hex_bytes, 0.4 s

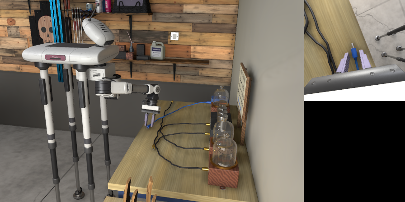R -14 710 1633, -13 93 -34, -93 1 38, 31. Base. Camera 728, 0 32 95, 100 -1 0

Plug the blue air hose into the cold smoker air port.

7FA800829800800800FFC800800800
